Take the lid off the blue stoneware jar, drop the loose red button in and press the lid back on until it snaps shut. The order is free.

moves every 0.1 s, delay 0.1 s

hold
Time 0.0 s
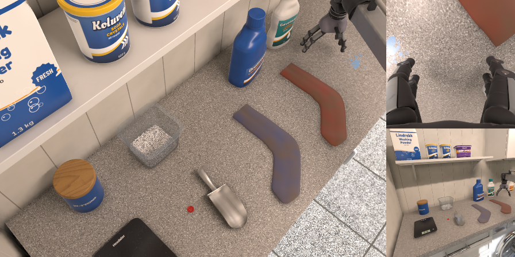C557 R627741499500600500400500498126t518426647i518574647m482574647r482426647e632679475

Rt500498499i500503499m500503499r500497499
Rt500490495i500510495m500510495r500490495
Rt500481488i500520489m500520489r500480489
Rt500477483i500524484m500524484r500476484
Rt500482485i500520486m500520486r500480486
hold
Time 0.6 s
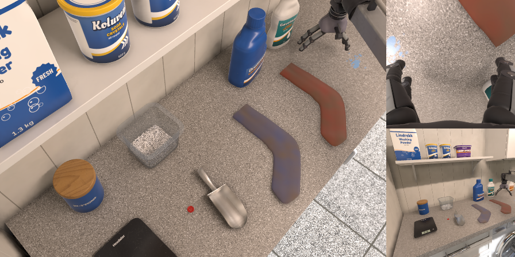C557 R627741499500600500400500498126t518408636i518591638m482591638r482409638e632679475

hold
hold
R498500498501500500500t500501501i500500499m500500499r500500499
R489500488506498501500t500506505i500493504m500493504r500507504
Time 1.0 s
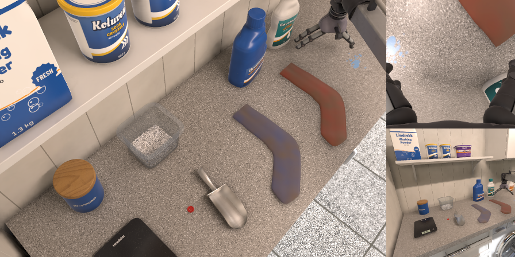C557 R627741499500600500400500498126t518399627i518602629m482602629r482398629e632679475

R479499475512497503500t500512510i500487508m500487508r500513508
R468496462517495504500t500511509i500487508m500487508r500513508
R463492457519494505500t500512509i500488508m500488508r500512508
R460489456520493506500t500511508r500511507
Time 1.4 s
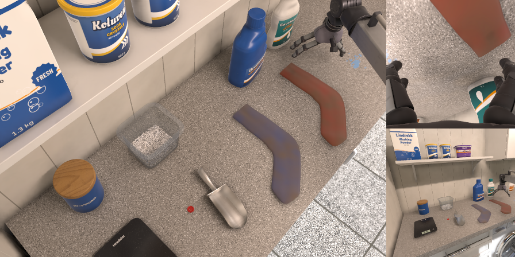C557 R617740488495598518400496493126t518410637i518590637m482590637r482410637e627680457

R459487457520494507500t500504503r500505503
R460485458518497509500t500504502i500495503m500495503r500504503
R459483458516501511500i500495502m500495502r500504502
R460481460514506515500t500513505i500479508m500479508r500520508
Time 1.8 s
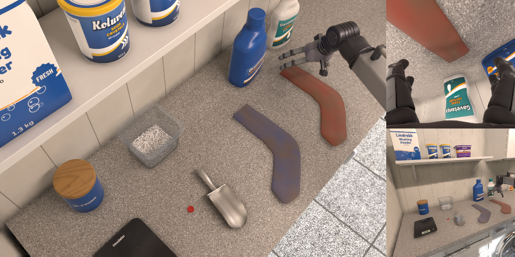C557 R600734471483588543402489485126t518418642i518583641m482583641r482418642e620680425

R459480461511510518500t500501501i500498501m500498501r500502501
R459479461509511521500t500512505i500482507m500482507r500518506
R459478462507511522500t500495498i500508497m500508497r500492497
R459478463505510523500
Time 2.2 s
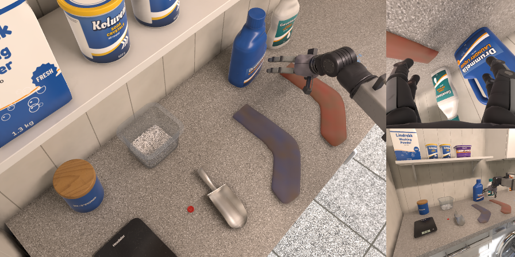C557 R582725455469574559406465495126t518427646i518570647m482570647r482431647e613679399

R458478463503509523500i500511496m500511496
R458479464501507523500t500497499
R458480465500506523500r500498499
R457480465498505524500
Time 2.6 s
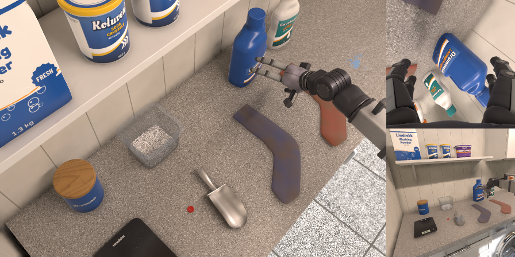C557 R564716440455560567423437504126t518420643i518580643m482580643r482421644e607679380

R455481465496505524500
R455483465494504523500
R454484465492503523500
R453485465490503523500
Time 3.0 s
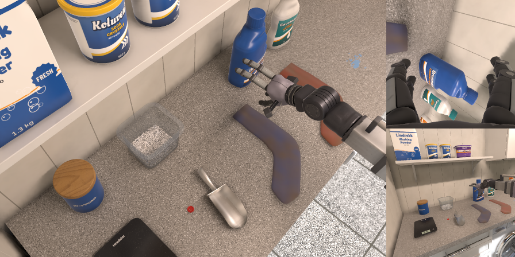C557 R546708425442547567448416514126t518420643i518580643m482580643r482420643e599679367

R452487466489502522500
R451489467487502521500
R451491467485502520500
R451494467484501519500
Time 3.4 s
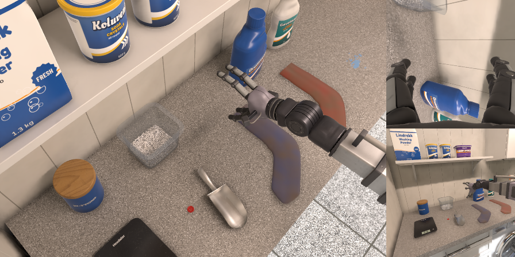C557 R525703411432538562476408531126t518420643i518580643m482580643r482420643e588679357

R450496468482501517500
R450498470481501516500
R448499469480502515500
R449500469480502514500
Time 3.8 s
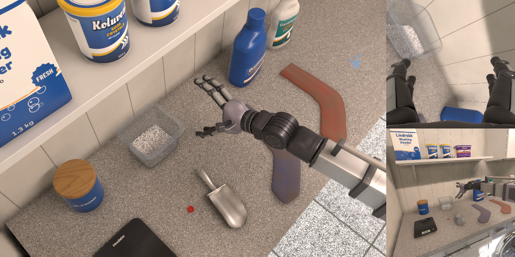C557 R504702397424536554499416555126t518420643i518580643m482580643r482420643e573679350

R448501470479502513500
R448501471479502513500
R447501471478502512500
R447501471478503511500
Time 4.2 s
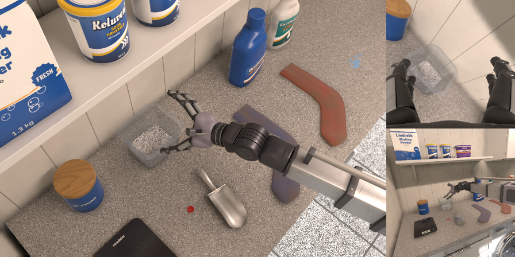C557 R483702385419536546515437576126t518420643i518580643m482580643r482420643e556679345

R447502473478503510500
R447502474478503510500
R446503474477504509500
R447504474477505508500
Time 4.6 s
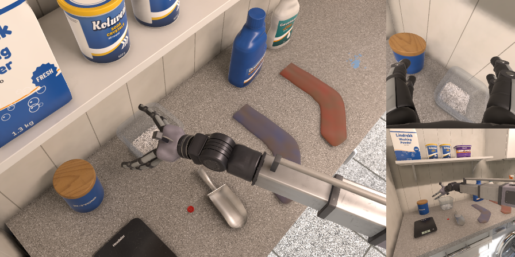C557 R460703373416538538527468591126t518420643i518580643m482580643r482420643e537679340

R446504475478504507500
R447504476483502505500
R446504477488500502500
R445505476494498499500
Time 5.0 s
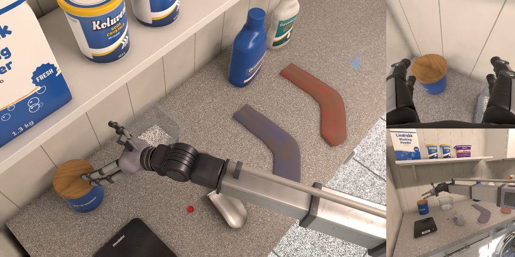C557 R438705362414541531533497594126t518420643i518580643m482580643r482420643e516679335

R447506478497497498500
R457505483499497498500
R469504488500497498500
R484502493
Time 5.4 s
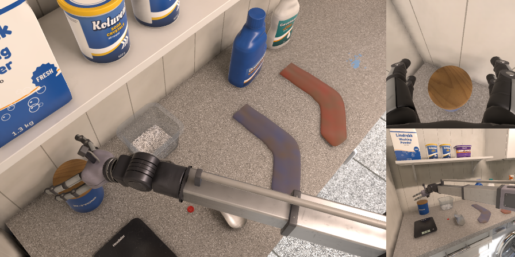C557 R417707354414544526530500596126t518420643i518580643m482580643r482420643e495679331

hold
R500500500
hold
hold
R500505500e501505501
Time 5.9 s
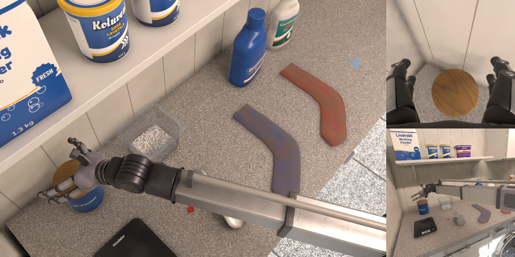C557 R415707353414545526529500596126t518420643i518580643m482580643r482420643e491679330

R501511500e501512501
R500516500e501516501
R500513500e500513501
R500506500
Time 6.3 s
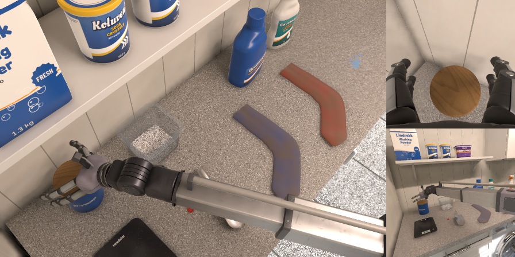C557 R415712353414545526528500596126t518420643i518580643m482580643r482420643e491683330

hold
hold
hold
R503505502499500498500
R505509504498500495500t500503502i500497502m500497502r500502502
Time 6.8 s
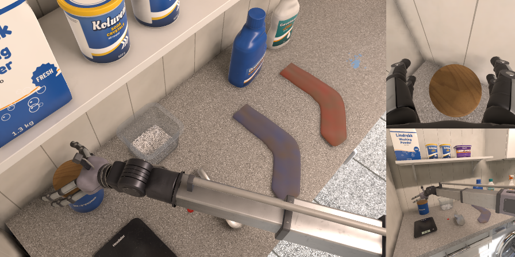C557 R415712353414545526528500596126t518420643i518580643m482580643r482420643e491685330

R504512505498499494500t500505502i500495502m500495502r500503501
R502513503498500493500t500511504i500485505m500485505r500514505
R501511501498500494500t500504502i500495502m500495502r500505502
R500508500498500496500t500507501i500493501m500493501r500507501
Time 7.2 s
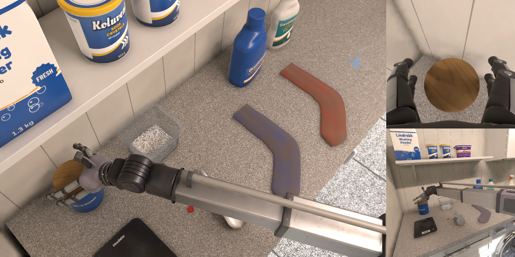C557 R416717354418552524528500596126t518425646i518574646m482574646r482425645e490685332

R500504501499500498500t500506500i500492500m500492500r500508500
Rt500507500i500489500m500489500r500512500
Rt500508500i500490500m500490500r500512500
Rt500508500i500490500m500502500r500502500
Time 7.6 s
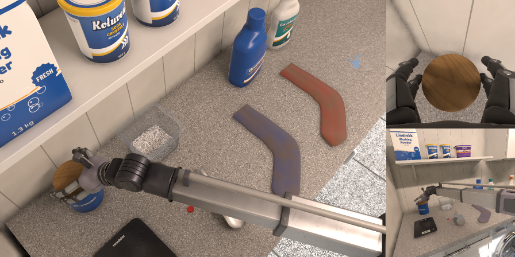C557 R417719354420556523528500596113t518434647i518563647m482564647r482436647e489685333

Rt500508499i500497499m500503500r500498500
Rt500507499i500497499
Rt500504501i500494501m500492502r500510502
R500500500t500513502i500472499m500468502r500533501
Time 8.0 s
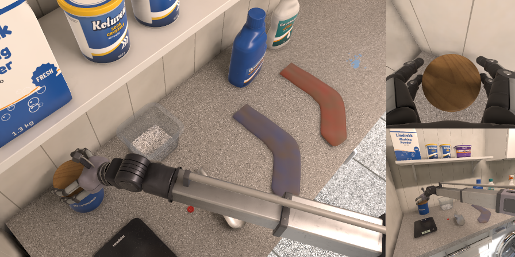C557 R417719354420556523528500596095t518444646i518555647m482566647r482436646e489685333

Rt500527499i500453492m500448496r500553495
Rt500532497i500451487m500440492r500560490
Rt500522496i500469490m500441491
Rt500476500i500538505m500490499r500509500
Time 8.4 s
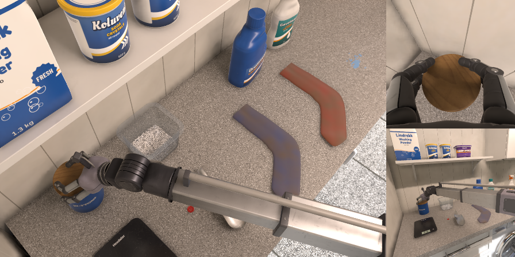C557 R416719354420556523528500596029t518470646i518514641m482562647r482439647e489685333

Rt500471502i500548509m500488499r500510500
Rt500475501m500486499r500512500
Rm500484500r500515500
Rm500482500r500517500
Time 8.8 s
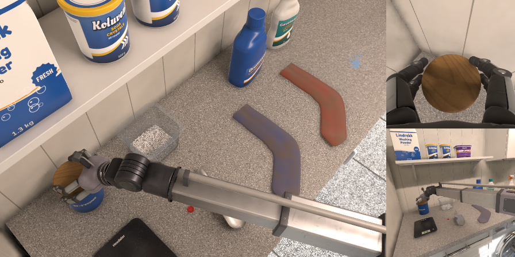C557 R416719354420556523528501596081t518449647i518546647m482562645r482438646e489685333

Rm500480501r500519501
Rm500478501r500521501
Rm500477501r500523501
R501495499m500475501r500524501e500495499
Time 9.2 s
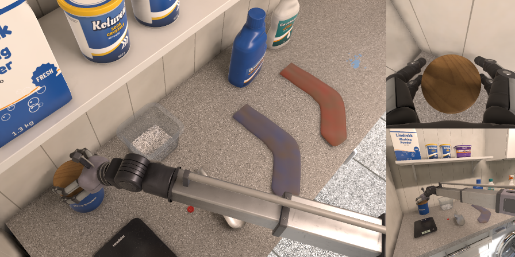C557 R416719354420556523528501596088t518447647i518552646m482562644r482438645e489685333

R501488499m500473501r500526501e500487500
R501481500m500471501r500528501e500480500
R501480500m500469501r500530501e500480500
R500486500m500468501r500532501e500486500
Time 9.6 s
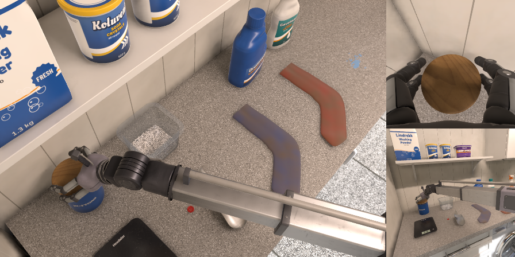C557 R417715354420556523528500596088t518447647i518552646m482562644r482438645e489680332

Rm500466500r500533500
Rm500464500r500535500
Rm500463500r500537500
Rm500461500r500539500
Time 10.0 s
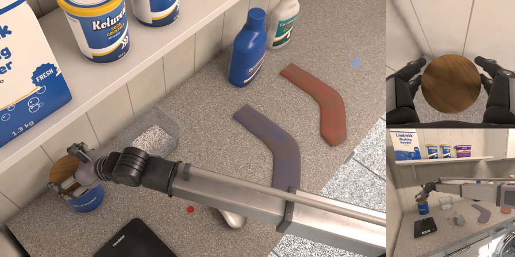C557 R417711354420556523528500596088t518447647i518552646m482561645r482438645e489677332

Rm500459499r500540499
Rm500458499r500542499
Rm500456498r500544498
Rm500455498r500546498
Rm500453497r500547497
Rm500452497r500549497
Rr500550496
Rm500451496
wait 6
R496500489500495500500
R492500476500489500500
